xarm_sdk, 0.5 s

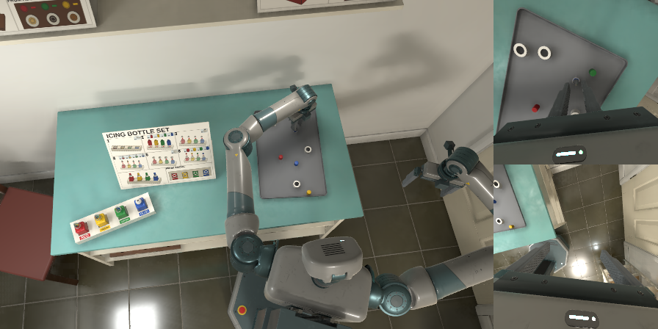R 480 -321 320, 0 0 -100, 0 -100 0, 128. L 741 177 57, 0 0 -100, 78 -63 0, 29. Base. Camera -121 212 1659, 36 8 -93, 27 -96 2
right.set_servo_cartesian([480.4, -320.7, 319.5, -180.0, 0.1, 0.0])
right.set_gripper_position(850)
left.set_servo_cartesian([741.4, 176.7, 57.4, -179.8, -0.2, 51.2])
left.set_gripper_position(194)
base.move(0.0, 0.0, 0.0)

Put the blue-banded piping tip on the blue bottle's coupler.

right.set_servo_cartesian([480.7, -320.7, 319.4, -180.0, 0.1, 0.0])
left.set_servo_cartesian([741.2, 176.4, 19.4, -179.8, -0.1, 51.2])
base.move(-0.2, 0.1, 0.0)
